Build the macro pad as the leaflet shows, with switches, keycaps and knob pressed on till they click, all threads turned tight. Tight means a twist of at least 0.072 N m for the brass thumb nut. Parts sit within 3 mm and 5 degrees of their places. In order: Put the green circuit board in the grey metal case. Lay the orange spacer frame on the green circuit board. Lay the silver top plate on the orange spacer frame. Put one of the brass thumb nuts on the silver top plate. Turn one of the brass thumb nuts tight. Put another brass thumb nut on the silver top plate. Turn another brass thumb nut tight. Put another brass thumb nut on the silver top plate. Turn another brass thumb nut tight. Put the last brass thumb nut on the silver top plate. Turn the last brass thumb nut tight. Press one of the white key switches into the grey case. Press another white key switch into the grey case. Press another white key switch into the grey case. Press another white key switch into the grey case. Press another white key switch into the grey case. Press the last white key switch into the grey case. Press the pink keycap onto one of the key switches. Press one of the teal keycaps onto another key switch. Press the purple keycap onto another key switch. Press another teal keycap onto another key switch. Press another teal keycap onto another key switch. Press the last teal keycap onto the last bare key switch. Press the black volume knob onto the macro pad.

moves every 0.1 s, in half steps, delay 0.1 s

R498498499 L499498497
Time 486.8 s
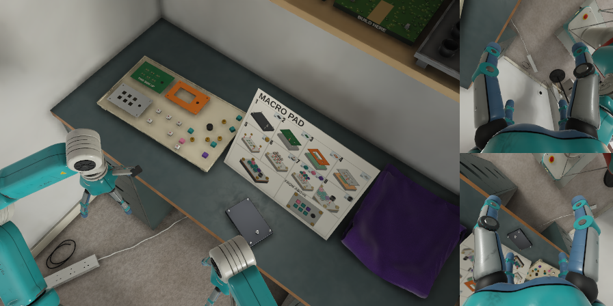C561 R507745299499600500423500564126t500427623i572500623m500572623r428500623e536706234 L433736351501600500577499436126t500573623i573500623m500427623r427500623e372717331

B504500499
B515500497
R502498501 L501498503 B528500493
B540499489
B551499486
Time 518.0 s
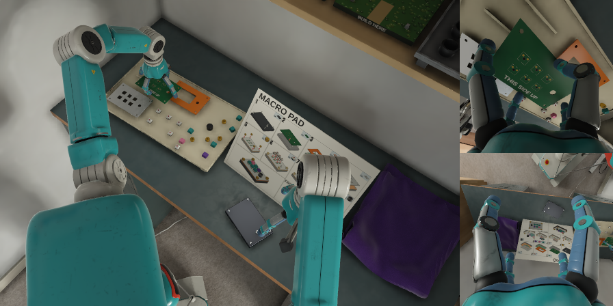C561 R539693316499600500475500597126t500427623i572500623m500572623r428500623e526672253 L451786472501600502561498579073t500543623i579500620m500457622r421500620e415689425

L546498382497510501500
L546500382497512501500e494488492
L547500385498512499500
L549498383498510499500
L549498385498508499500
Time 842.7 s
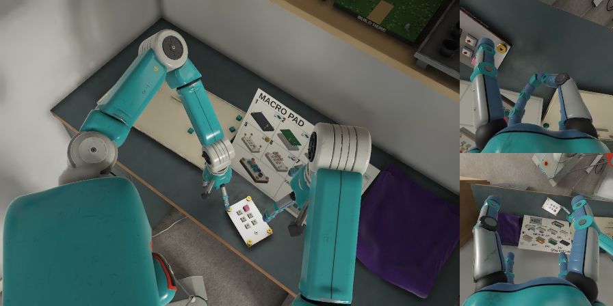C561 R539672316499600500475500597126t500427623i572500623m500572623r428500623e524650253 L503791379500600500408499461011t500512622i580500620m500488622r420500620e469691423

L592502426499510497500
L581510436500510500500
L553518458500506500500
L528520479
L508514494
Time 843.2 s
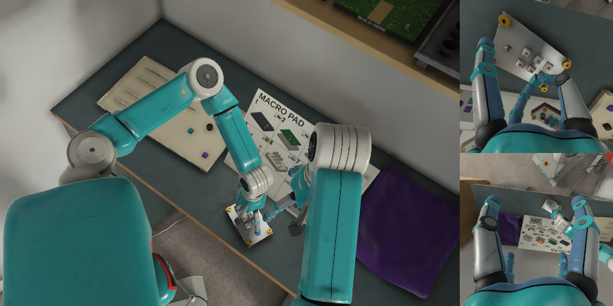C561 R540672316499600500475500597126t500427623i572500623m500572623r428500623e524650253 L526794362500600499405499469011t500512622i580500620m500488622r420500620e489698408

hold
hold
hold
hold
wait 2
L498508499500496500500
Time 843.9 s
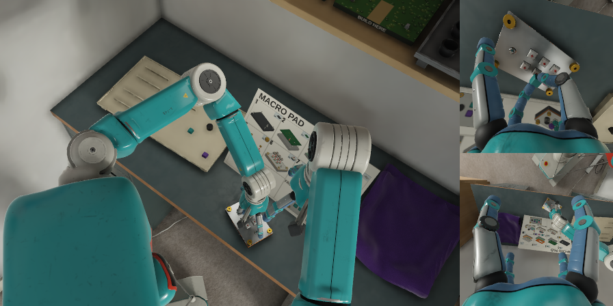C561 R539672316499600500475500597126t500427623i572500623m500572623r428500623e524650253 L527796361500600499405500469011t500512622i580500620m500488622r420500620e490699407

L496516499499494497500
L496518499499496497500
L498512499
L498506499
hold
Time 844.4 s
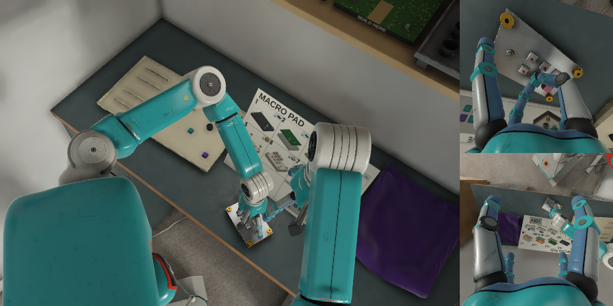C561 R539672316499600500475500597126t500427623i572500623m500572623r428500623e524650253 L527799361501600498406501466011t500512622i580500620m500488622r420500620e489702407

L498498499
hold
hold
Lt500495498m500507497
Lt500501500m500501500
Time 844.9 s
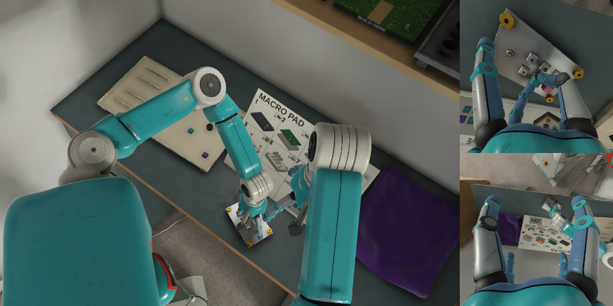C561 R539672316499600500475500597126t500427623i572500623m500572623r428500623e524650253 L527800361501600498406501466011t500512622i580500620m500488622r420500620e489702406

Lt500502500m500499500
Lt500503500m500498500
hold
hold
hold
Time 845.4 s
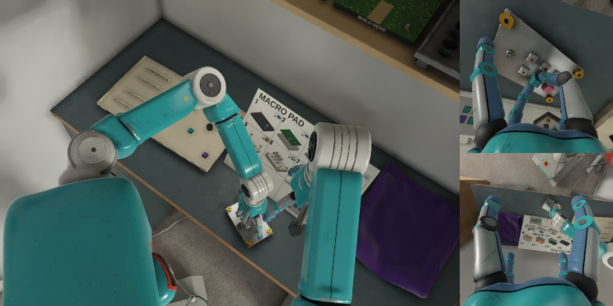C561 R539672316499600500475500597126t500427623i572500623m500572623r428500623e524650253 L527800361501600498406501466016t500515623i580500620m500485623r420500620e489702406

hold
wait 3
L500496500
hold
hold
L498492499t500501500i508500495m500499500r492500495
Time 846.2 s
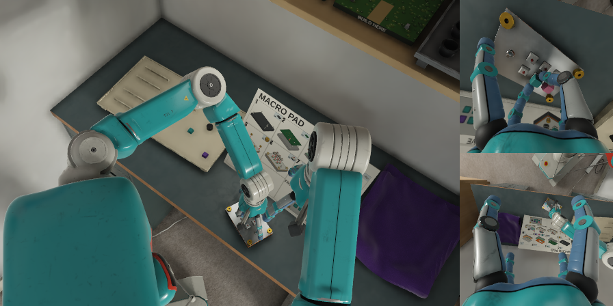C561 R539672316499600500475500597126t500427623i572500623m500572623r428500623e524650253 L527800361501600498406501466017t500515623i580500620m500485623r420500620e489702406

L498488499i510500494r488500492
L496484499t500503500i512500491m500497500r488500491
L492484498501500503500i509500493r492500494
L490488497i506500495r494500495
L494492498i506500495
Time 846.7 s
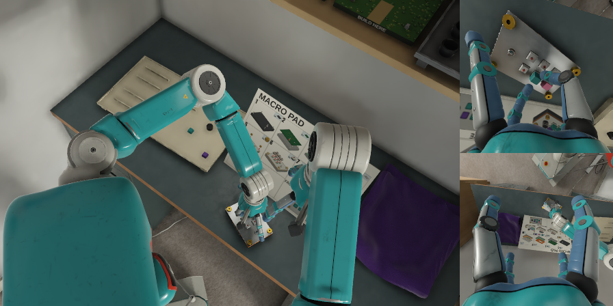C561 R539672316499600500475500597126t500427623i572500623m500572623r428500623e524650253 L526797361500600499406500466022t500518623i592500613m500482623r407500612e489700407

Li503500497r497500498
hold
Li501500499
L498498499
hold
Lr498500498
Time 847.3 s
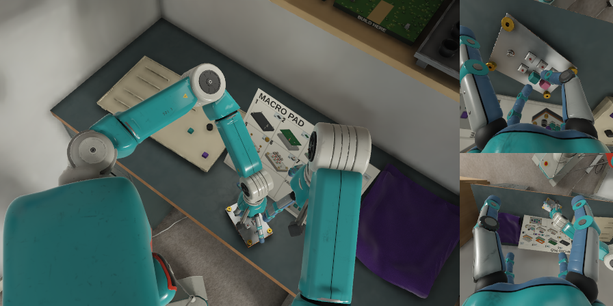C561 R539672316499600500475500597126t500427623i572500623m500572623r428500623e524650253 L526797361500600499406500466023t500518623i596500608m500482623r405500610e489700407

hold
L502498501t500496500m500504500
L508498502
L508496502t500496500m500504500
Lt500496500m500504500
Lt500496500m500504500
Lt500496500m500504500
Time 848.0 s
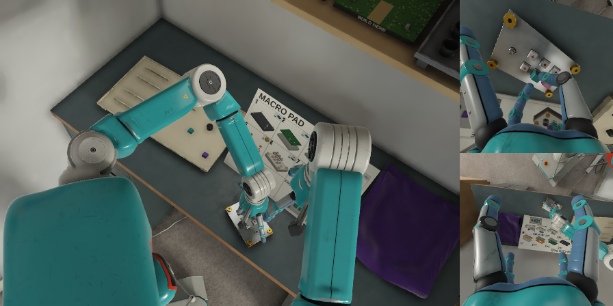C561 R539672316499600500475500597126t500427623i572500623m500572623r428500623e524650253 L527797361500600499406500466014t500513623i596500608m500486623r405500610e489700407

Lt500496500m500505500
Lt500496500m500505500
L500498500t500496500m500505500
L500500500t500496500m500505500
L498502499t500496500m500505500
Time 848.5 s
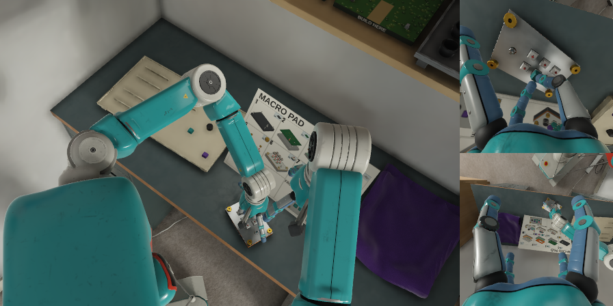C561 R539672316499600500475500597126t500427623i572500623m500572623r428500623e524650253 L527797361500600499406500466002t500507623i596500608m500492623r405500610e490700407

L498502499t500497498i499500501m500505497r499500499
L496502499500496500500t500493496i496500503m500511494r501500501
L496502499500490500500t500496498i495500504m500506497r503500503
L497500501500490500500t500495498i495500504m500508496
L497502501500494500500t500491495i495500504m500514492r503500503
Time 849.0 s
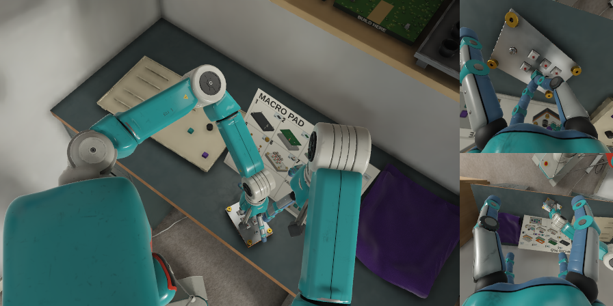C561 R539672316499600500475500597126t500427623i572500623m500572623r428500623e524650253 L527797361500600499407500463000t500505623i593500611m500496623r406500611e490701407

L497506501t500488493i495500504m500517489r504500503
L497510501i494500504r505500504
L497516501i494500504r504500503
L496520501i494500504r503500502
L496522501i494500503
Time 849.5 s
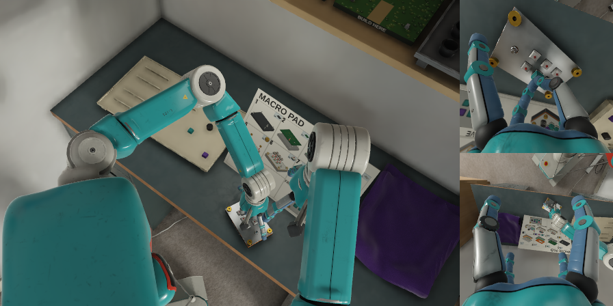C561 R539672316499600500475500597126t500427623i572500623m500572623r428500623e524650253 L528798361501600499408500460000t500504622i586500616m500496622r413500616e490701407

Li494500503
Lr501500501
Li495500502r502500501
hold
Lr501500500
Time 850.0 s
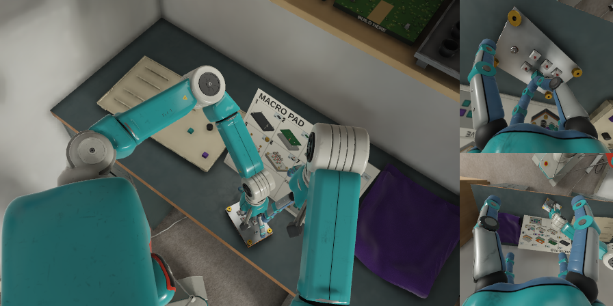C561 R539672316499600500475500597126t500427623i572500623m500572623r428500623e524650253 L528798361501600499408500460000t500504622i577500621m500496622r417500619e490702406

Lr497500498
L496518501t500490494m500516490
L496502501t500496496i506500497m500508494
L496486501t500507500i514500493m500495499r491500493
L495470503500496500500t500512501i517500490m500488501r486500489
L487458508500492500500t500511501i513500491m500487501r487500490e489470513
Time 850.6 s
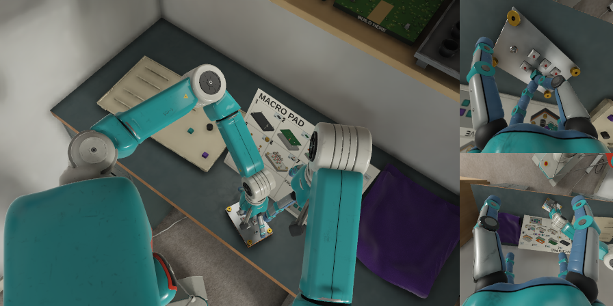C561 R540672317499600500475500597126t500427623i572500623m500572623r428500623e524650253 L527796361500600499408500460000t500507622i585500617m500494621r416500618e489701407

L462456528500486500500t500508501e471458531
L437462547500482500500m500495501r494500495e446460550
L414476567500476500500i504500497r495500495
L402488578502474501500r497500497
L397496579502474501500r497500497
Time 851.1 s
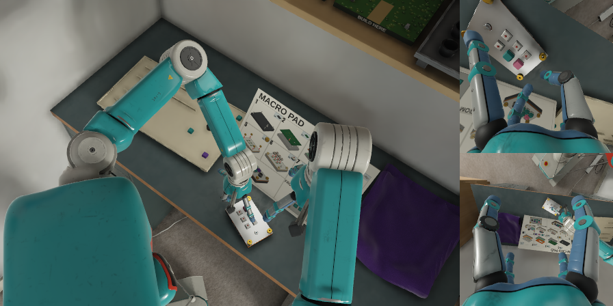C561 R539672316499600500475500597126t500427623i572500623m500572623r428500623e524650253 L512788373500600499416500446021t500517623i592500613m500483623r406500611e478692417

L397496581500474500500i503500497
L401498582500474500500i503500497
L408498586500474500500i503500497
L422498588501476503500
L446498586501478503500
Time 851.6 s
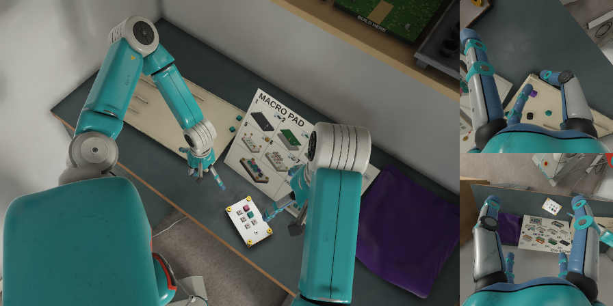C561 R539672316499600500475500597126t500427623i572500623m500572623r428500623e524650253 L486788395500600500432500427021t500517623i593500611m500483623r407500611e448686430

L483498568500484500500e464480501
L512498548500488500500
L536500539500488500500
L544504535500488500500
L537512529
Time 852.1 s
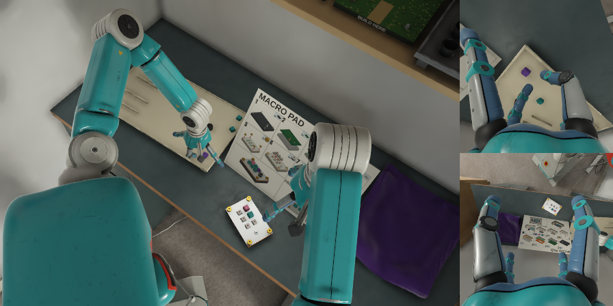C561 R539672316499600500475500597126t500427623i572500623m500572623r428500623e524650253 L488788412500600500444500417021t500517623i594500611m500483623r407500611e441682430

L524514518502496501500
L510510507
hold
hold
hold
hold
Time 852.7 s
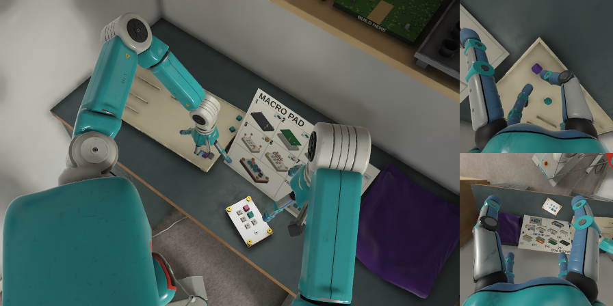C561 R539672316499600500475500597126t500427623i572500623m500572623r428500623e524650253 L491791414500600500445500416021t500517623i594500611m500483623r407500611e444684430

L500508500
L498522499
L496534499
L496536499500502500500
L498530499
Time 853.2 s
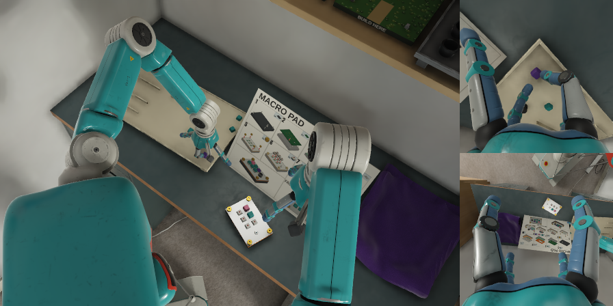C561 R539672316499600500475500597126t500427623i572500623m500572623r428500623e524650253 L491796414500600500445500417021t500517623i594500611m500483623r407500611e446687430

L498522499
hold
hold
L499498497
Lt500495500m500506500r497500497
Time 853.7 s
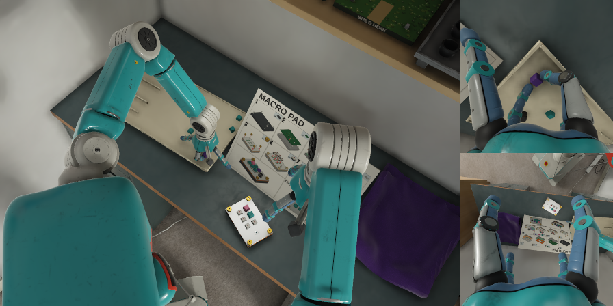C561 R539672316499600500475500597126t500427623i572500623m500572623r428500623e524650253 L491801414500600500444500417021t500517623i594500611m500483623r407500611e449690430

hold
Lt500495500m500506500
Lt500495500m500506500
Lt500497498i502500498m500506497r497500497
Lt500493495i500500499m500512493r499500499
Lt500489493i497500502m500518489r502500501
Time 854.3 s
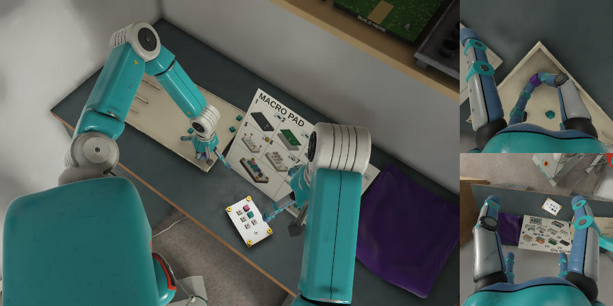C561 R539672316499600500475500597126t500427623i572500623m500572623r428500623e524650253 L491801414500600500444500417012t500513624i594500611m500487625r407500612e449690430

Lt500488493i496500503m500516490r504500503
L500492500i496500503r504500503
L500482500i498500502r503500502
L500476500i499500501
L498474499
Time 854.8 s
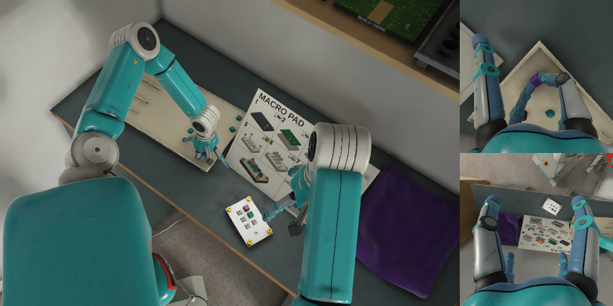C561 R539672316499600500475500597126t500427623i572500623m500572623r428500623e524650253 L491799414500600500444500417010t500512623i585500617m500489623r415500617e448690430

L497478501
hold
hold
Li499500501r498500499
hold
L495490496
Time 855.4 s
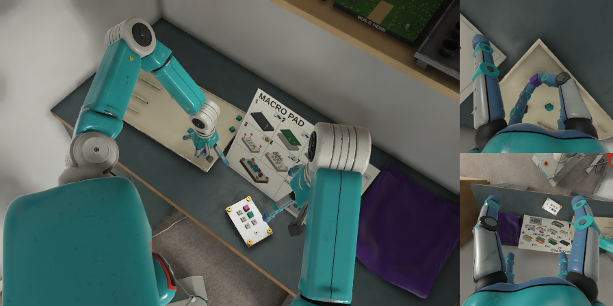C561 R539672316499600500475500597126t500427623i572500623m500572623r428500623e524650253 L491796414500600500444500417010t500512623i585500617m500489623r417500619e446687430

L490478493498504499500
L478474485498506499500
L458478472500508500500
L455486465500510500500
L464494461500510500500
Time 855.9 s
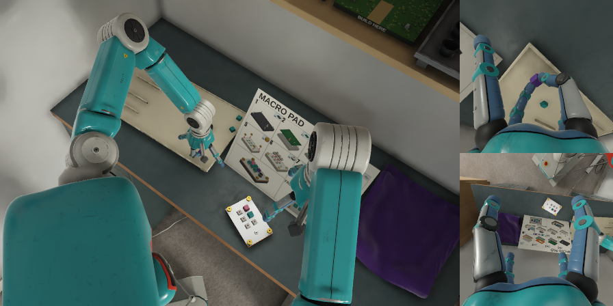C561 R539672316499600500475500597126t500427623i572500623m500572623r428500623e524650253 L486792411500600500441500419010t500512623i584500618m500489623r416500618e441684430

L492498447500510500500e517504499
L526498424500514500500e556514495
L558498409500518500500e588528486
L579498401500520500500e606532477
L593498406500520500500e614528465
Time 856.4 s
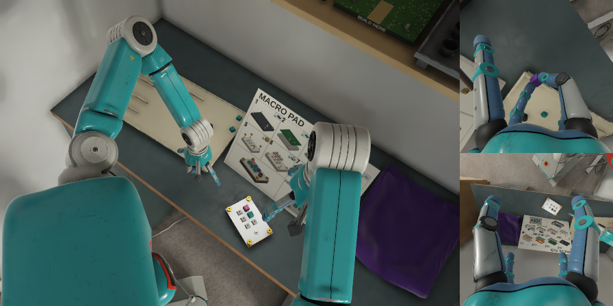C561 R539672316499600500475500597126t500427623i572500623m500572623r428500623e524649253 L488791394500600500431500427010t500512623i584500618m500489623r416500618e450687429

L598496409498520499500
L599496412498520499500
L599498412499522497500
L596502415501520498500
L590506420500518500500
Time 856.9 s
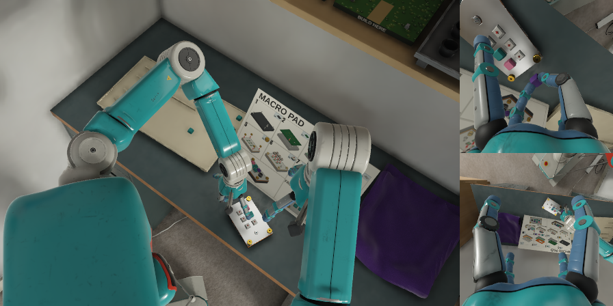C561 R539672316499600500475500597126t500427623i572500623m500572623r428500623e524650253 L514791369500600499419500442010t500512623i584500618m500489623r416500618e479694416

L571512436500516500500
L541520463
L517518485
hold
L500500500
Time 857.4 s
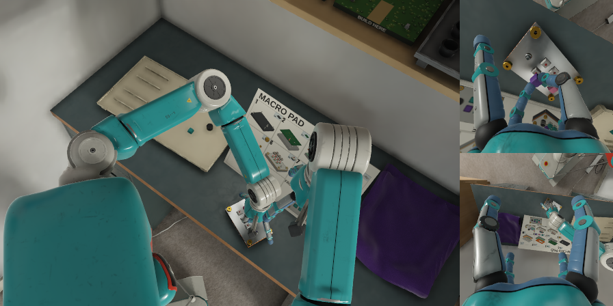C561 R539672316499600500475500597126t500427623i572500623m500572623r428500623e524650253 L530795355500600499413499451010t500512623i584500618m500489623r416500618e493701403

L498498499
hold
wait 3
L497508501498502499500
L496516501
L496518499498500499500
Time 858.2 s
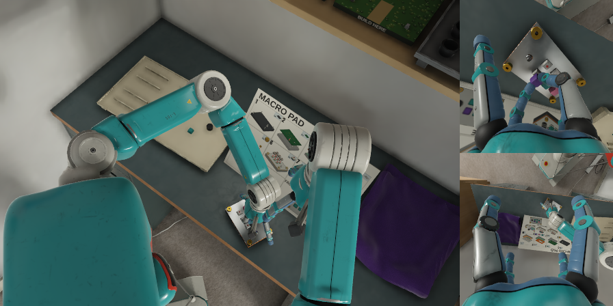C561 R539672316499600500475500597126t500427623i572500623m500572623r428500623e524650253 L530797356500600498413500451010t500512623i584500618m500489623r416500618e493702403

L499512497
L498506499
hold
L498498499
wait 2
L498506499t500487493m500518489
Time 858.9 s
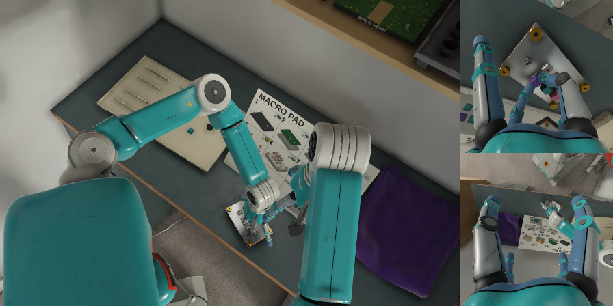C561 R539672316499600500475500597126t500427623i572500623m500572623r428500623e524650253 L530800355501600498413499451010t500512622i584500618m500489623r416500618e493704403

L498514499m500519489
L498520499
L496526499
hold
L496522501
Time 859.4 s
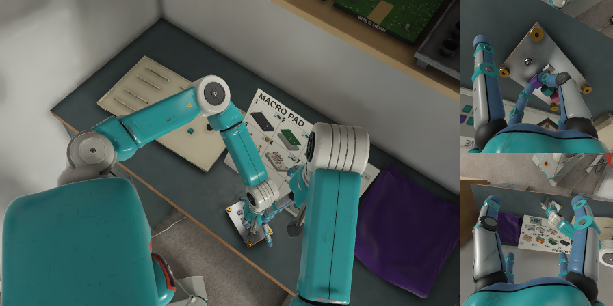C561 R539672316499600500475500597126t500427623i572500623m500572623r428500623e524650253 L531801355501600498413500451011t500512622i584500618m500488622r416500618e493705402

hold
hold
L496506501t500493497m500511495e504500495
L496500501t500501500m500501500
L498496499t500502500m500499500
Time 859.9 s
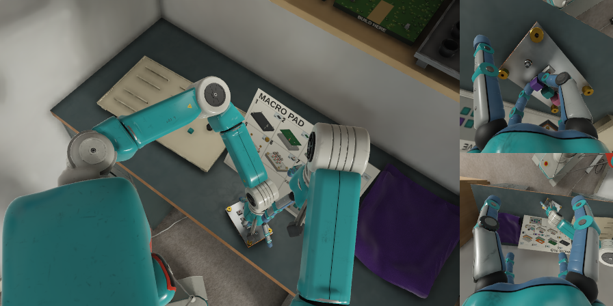C561 R539672316499600500475500597126t500427623i572500623m500572623r428500623e524650253 L530802355501600498413500451012t500513623i584500618m500487623r416500618e493705402

L498490499t500503500m500498500
L496486499m500498499
L498482499
L499480502
L499478502i502500499m500499500r498500499
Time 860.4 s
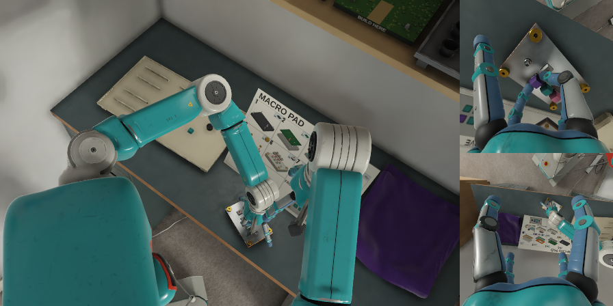C561 R539672316499600500475500597126t500427623i572500623m500572623r428500623e524650253 L530799355501600498413499451018t500516623i584500618m500484623r416500618e493703403

L497472501i506500496r495500496
L491466503500496500500t500501500i508500494r493500494
L469468518500480500500i506500495r494500496
L444474537502458501500
L420484554502430501500i503500497r491500493
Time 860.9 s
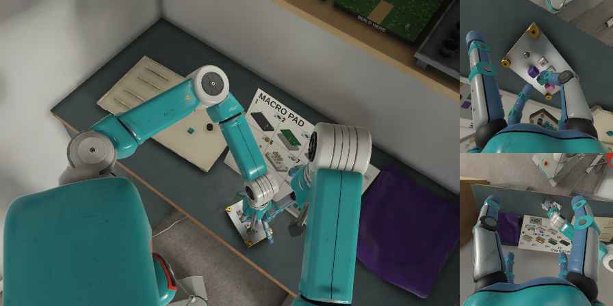C561 R540672316499600500475500597126t500427623i572500623m500572623r428500623e524650253 L528793357501600498416499446020t500517623i590500614m500484623r413500616e490699406

L405490562502408501500
L397494566502398501500
L397496566501398503500e406492558
L399496569501396503500e400486552
L400496571501396503500r499500499e394484544
